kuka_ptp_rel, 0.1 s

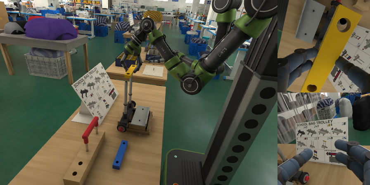R joints 44 -13 108 90 -108 17, 473 -275 324, 90 40 -15, 38 -91 -14, 36, tips 0 -27 145, 12 26 147, -12 26 146. L joints -25 19 114 -26 -99 -149, 545 59 367, 1 -1 -100, 95 31 1, 29, tips 0 26 145, 12 -17 146, -12 -25 146. Torso joints 707. Base. Camera 371 869 685, 13 -86 -49, -98 -19 7

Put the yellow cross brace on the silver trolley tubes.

R: GRIP(36.0)
L: PTP_REL {A1 -0.04, A2 -0.04, A3 -0.05, A4 -0.19, A5 0.07, A6 0.08}
L: GRIP(15.0)
